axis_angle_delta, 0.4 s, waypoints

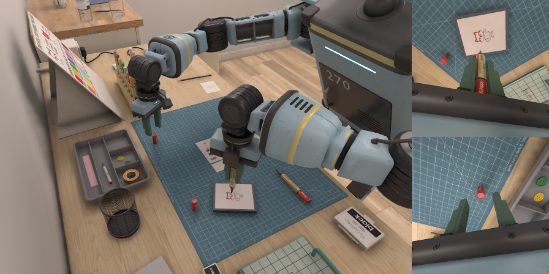R 654 -259 67, 0 0 -100, 83 56 0, 40. L 553 74 119, 0 1 -100, -63 77 0, 15. Base. Camera 829 465 652, -34 -68 -65, -90 44 1

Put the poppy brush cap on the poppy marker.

right position: 0.0 0.0 -3.5; rotation: -0.03 -0.03 -1.00 8.3
left position: 0.0 0.0 0.5; rotation: -0.11 0.99 0.06 0.1; gripper: 0.0
base: 0.0 0.0 0.0
